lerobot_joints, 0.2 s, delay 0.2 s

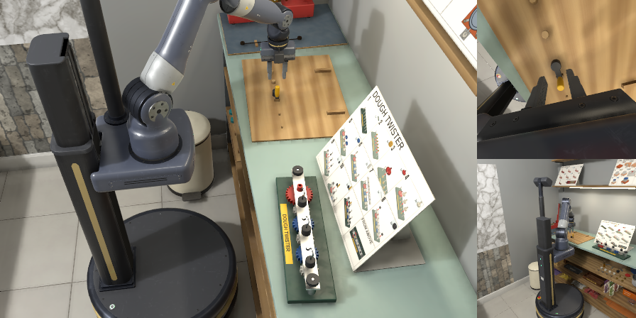R joints -32 43 79 0 57 -54, 482 261 94, 0 0 -100, 100 -8 0, 38. Torso joints 503. Base. Camera 192 -1176 1162, 7 70 -71, 99 -12 -2
{"j1.pos": -31.7, "j2.pos": 43.2, "j3.pos": 79.4, "j4.pos": -0.1, "j5.pos": 57.3, "j6.pos": -53.9, "grip.pos": 34, "t1.pos": 502.7, "forward.pos": 0.0, "left.pos": 0.0, "turn_left.pos": 0.0}

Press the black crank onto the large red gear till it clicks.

{"j1.pos": -31.9, "j2.pos": 45.1, "j3.pos": 80.0, "j4.pos": -0.1, "j5.pos": 54.8, "j6.pos": -54.2, "grip.pos": 34, "t1.pos": 502.6, "forward.pos": 0.0, "left.pos": 0.1, "turn_left.pos": 0.0}
